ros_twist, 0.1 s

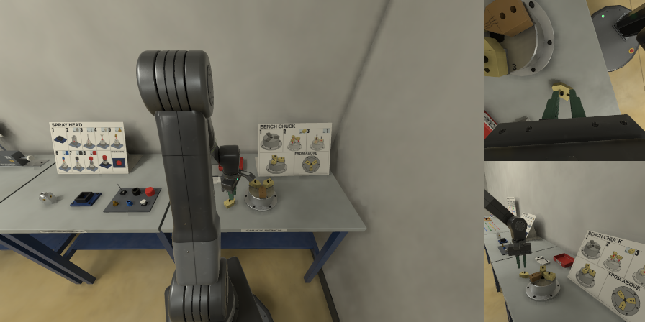R 388 -200 947, 0 0 -100, -73 68 0, 19. Base. Camera -90 -35 1543, 72 -32 -62, -40 -92 0

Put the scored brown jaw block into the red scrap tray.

twist: {linear: {x: -0.182, y: -0.091, z: 0.079}, angular: {x: 0.00, y: -0.01, z: -1.38}}
gripper: {position: 0.019}
cmd_vel: {linear: {x: 0.000, y: 0.000}, angular: {z: 0.00}}
